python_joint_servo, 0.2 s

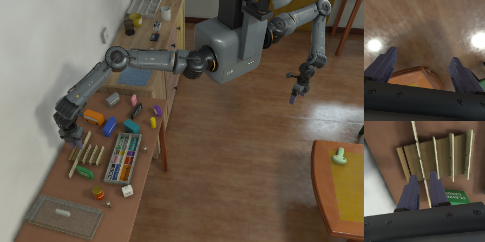R joints 61 123 -104 60 -62 32 75, -82 -831 765, 0 0 -100, 67 74 0, 22. L joints 64 97 -106 136 -56 -27 129, 187 398 626, 0 0 -100, -14 99 0, 94. Torso joints 461. Base. Camera 993 -909 1974, -57 35 -74, 55 84 -2
right.servo_j([1.056, 2.148, -1.814, 1.051, -1.087, 0.564, 1.316])
right.gripper.move(0.022)
left.servo_j([1.112, 1.692, -1.855, 2.381, -0.972, -0.466, 2.248])
left.gripper.move(0.094)
torso.move(0.461)
base.move(0.000, 0.000, 0.000)

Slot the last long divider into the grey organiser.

right.servo_j([1.075, 2.135, -1.842, 1.036, -1.073, 0.564, 1.316])
